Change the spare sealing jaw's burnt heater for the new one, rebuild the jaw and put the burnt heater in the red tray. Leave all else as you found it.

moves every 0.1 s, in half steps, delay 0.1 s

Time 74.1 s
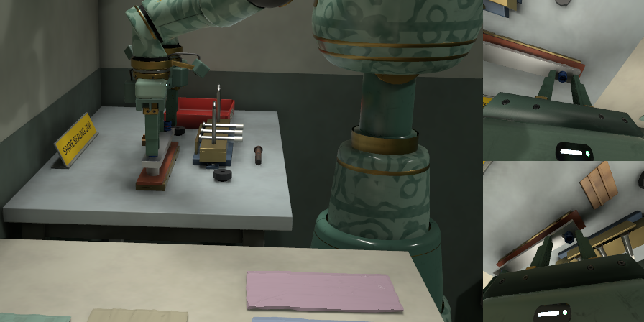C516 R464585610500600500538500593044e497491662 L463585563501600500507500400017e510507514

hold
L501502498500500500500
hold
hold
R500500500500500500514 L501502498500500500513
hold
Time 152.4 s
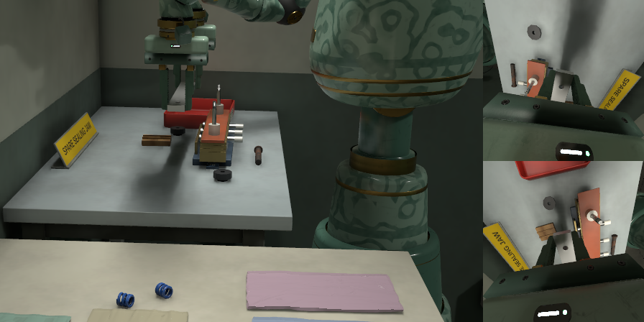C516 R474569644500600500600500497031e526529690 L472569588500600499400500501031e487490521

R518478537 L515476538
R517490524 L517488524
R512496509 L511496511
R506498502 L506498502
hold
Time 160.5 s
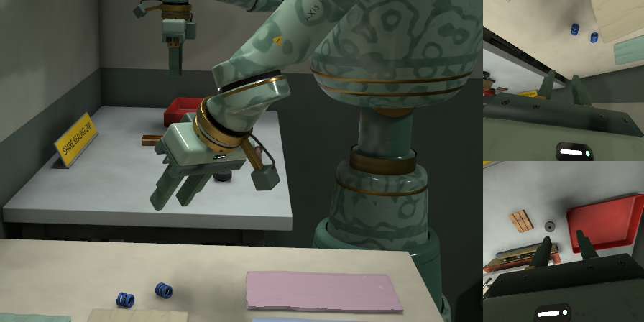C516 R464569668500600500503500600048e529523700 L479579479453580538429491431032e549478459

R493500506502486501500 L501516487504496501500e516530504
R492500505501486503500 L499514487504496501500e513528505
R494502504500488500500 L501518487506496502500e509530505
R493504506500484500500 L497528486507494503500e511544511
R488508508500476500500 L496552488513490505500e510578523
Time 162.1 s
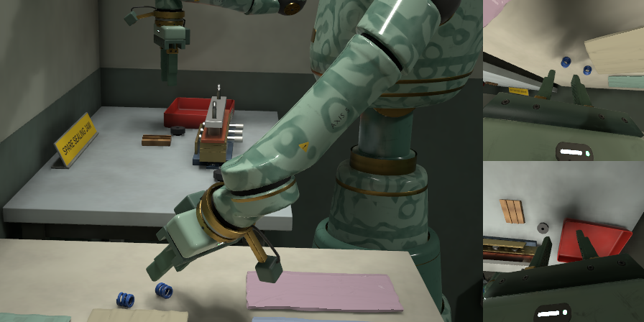C516 R460573671500600500468500595048e527524698 L478600474447571547434500425032e552509471

L502530501e489536528
L500520500
L500510500
hold
hold
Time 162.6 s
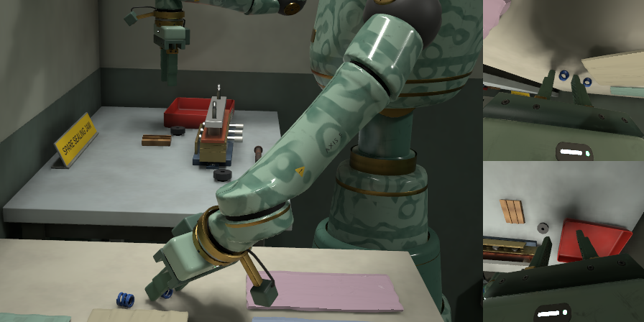C516 R460574671500600500468500595048e527524698 L478607474448571548432500426032e549517477

L501500498500500500468
hold
hold
hold
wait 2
L502482501
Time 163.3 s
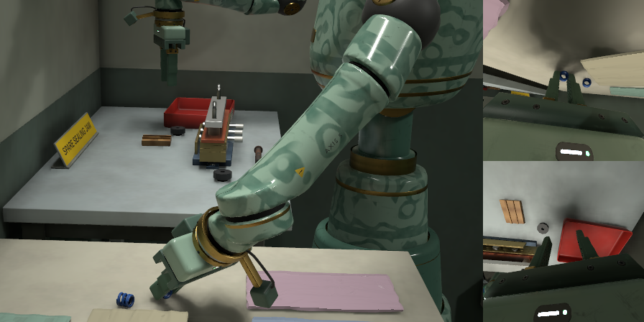C516 R460573671500600500468500595048e527524698 L478607474448571548433500426015e549517477

L500460504497502501500e533476476
L497434518489518511500e549464467
L496418539480534520500e553456467
L492418565473544526500e543450467
L487428585470548527500
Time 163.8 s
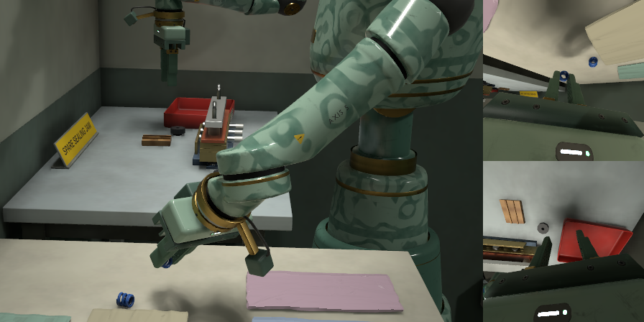C516 R460573671500600500468500595048e527524698 L477595478449571548424489436015e558510470

L485434595471550530500
L486436598471550530500
L488438598471550530500
L488440598473550530500
L486444599474550529500
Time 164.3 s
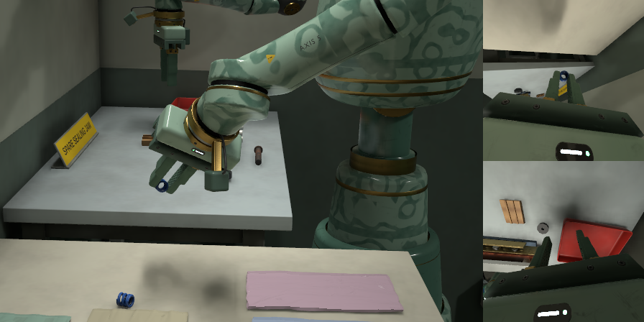C516 R460573671500600500468500595048e527524698 L474578502452572550413454482015e559498464

L486450604474550529500
L487460606473550530500
L486468608475548533500
L486476610475548533500
L487484613475550533500
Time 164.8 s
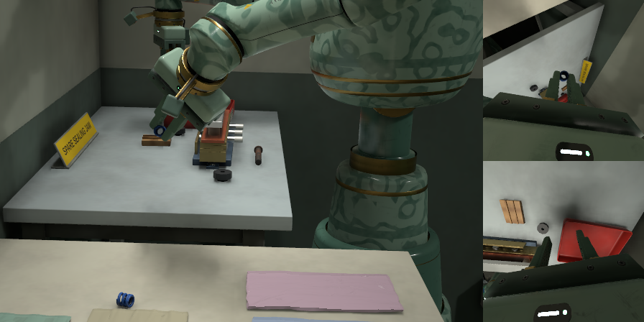C516 R460573671500600500468500595048e527524698 L470566530456572554432434532015e553501466

L487490613475550533500
L489492613475548533500
L495494614475548533500
L501494614476548534500
L508494612479548533500
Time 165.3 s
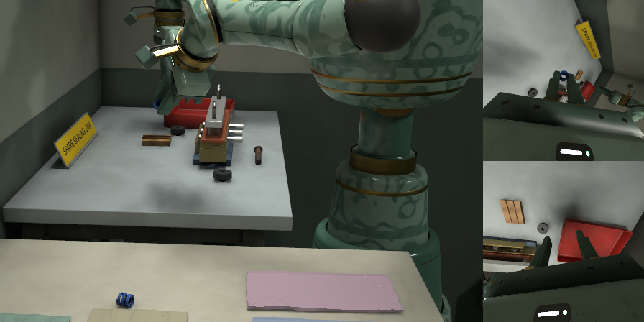C516 R460573671500600500468500595048e527524698 L468563561459572556478432570015e542518479

L513496612479548533500
L519498612478550535500
L526498611478550535500
L533496609478548535500
L538496607480548535500
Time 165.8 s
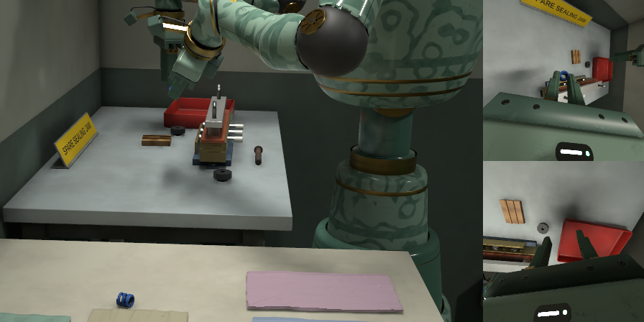C516 R460573671500600500468500595048e527524698 L472563591463572559533450580015e530528496

L543498606479548537500e470520572
L545500605480548535500e473518575
L545500605482548536500e471512577
L544498604483548534500e470506578
L545500601485538528500
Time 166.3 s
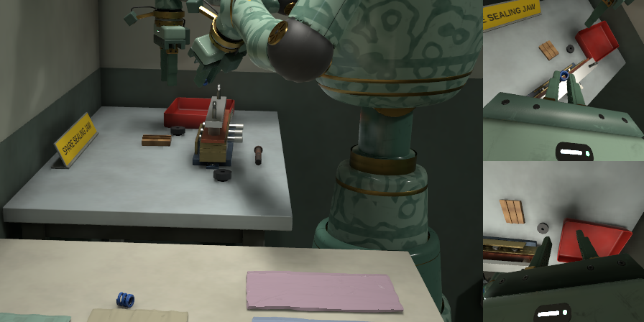C516 R460573671500600500468500595048e527524698 L483563619466571562577483561015e521532516

L542502593490526520500
L527508570496514511500
L511512545
L503508520
hold
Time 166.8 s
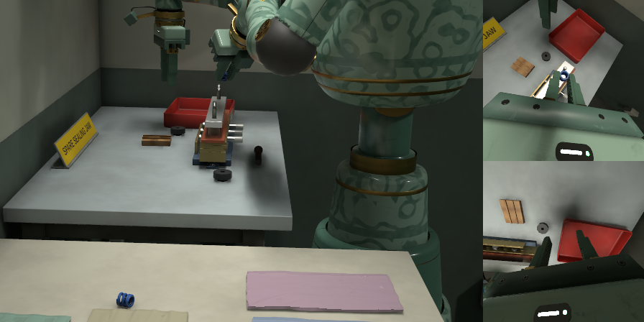C516 R460574671500600500468500595048e527524698 L491565641468571563590501544015e518533535

hold
hold
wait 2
L499500497
hold
hold
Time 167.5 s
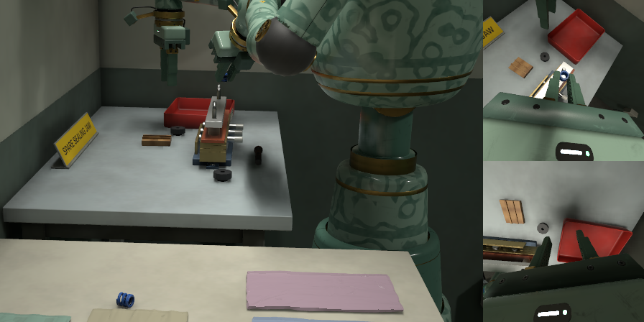C516 R460573671500600500468500595048e527524698 L491565641468571563590501544015e518534535

hold
L496500509
L492500521
L491500524
L492502521
hold
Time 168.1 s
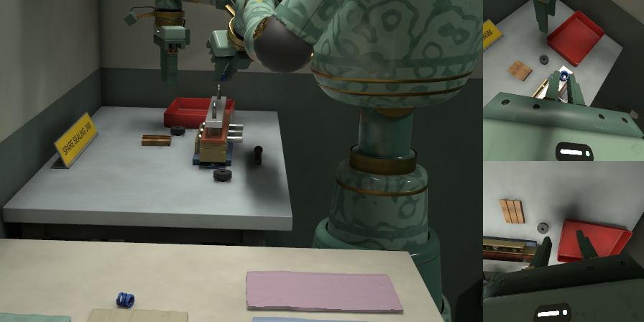C516 R460574671500600500468500595048e527524698 L490565644468571563590501544015e517533539

L499502504
L500506500
L500508500
L501508498
L501508498
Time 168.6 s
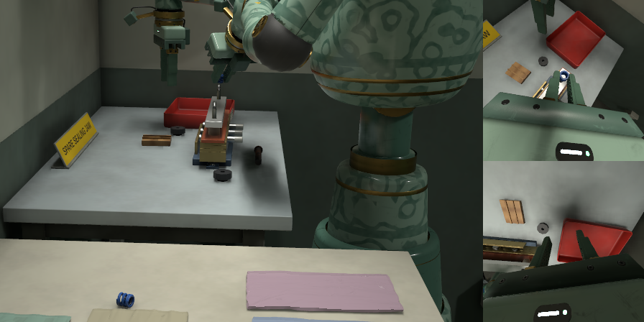C516 R460573671500600500468500595048e527524698 L489567646468571563590501544015e517533540

L502510501
L502512501
L500512500
L501512498
L503510499
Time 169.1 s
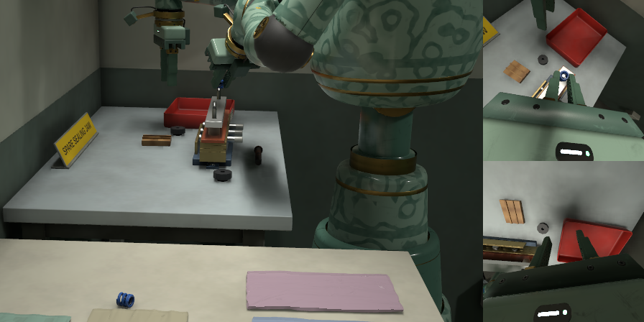C516 R460573671500600500468500595048e527524698 L489570646468571563590501544015e518533540

L503508499
L500506500
hold
hold
hold
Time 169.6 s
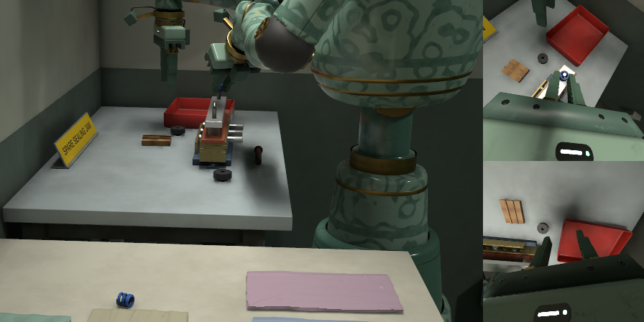C516 R460573671500600500468500595048e527524698 L489572646468571563590501544015e518533540

hold
L502506501e508506501
L502514501
L501516498
L501512498500500500515
hold
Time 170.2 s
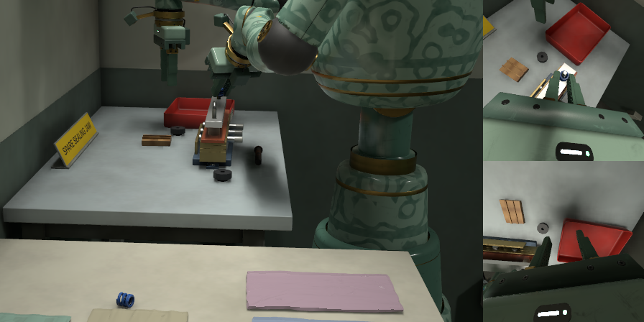C516 R460573671500600500468500595048e527524698 L489574646468571563590501544015e519534540

hold
L500500500
L501498498
L508482486
L515466467501498498500
L512456440504488491500
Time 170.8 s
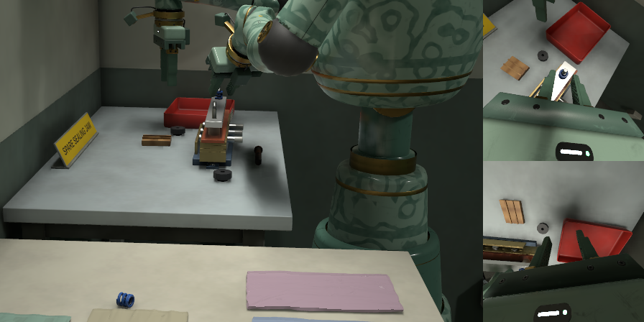C516 R460574671500600500468500595048e527524698 L490572644468571563590500544030e519534539

L504454416507476481500
L486468403513462473500e536510424
L467486395515452467496e544510425
L459498390517446466500
L457500389518444464500
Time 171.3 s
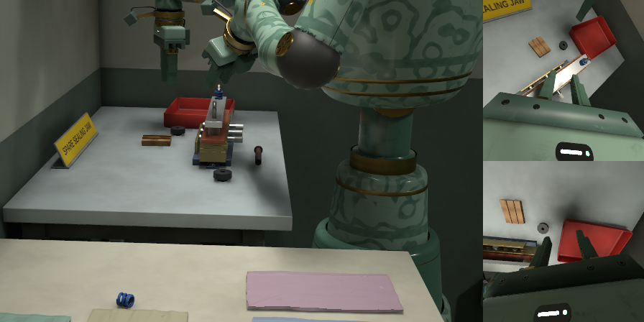C516 R460574671500600500468500595048e527524698 L487564620465572560570477568026e526536521

R500498500 L457500389520444465500
L459498390519444467500
L461500389521444467500e541486437
L466502388520446469500e544484440
L471504386522446470500e544478440
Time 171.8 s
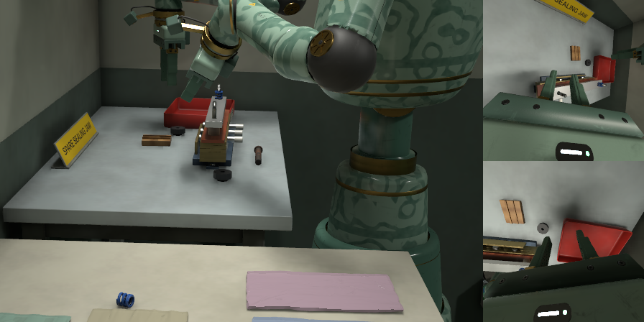C516 R460573671500600500468500595048e527524698 L476564591459574554517448584026e535533502

L475502386524444471500e544474440
L480506385524444471500e546470442
L483508387523446473500e546468447
L486508385525446473500e547464450
L490510385525444473500
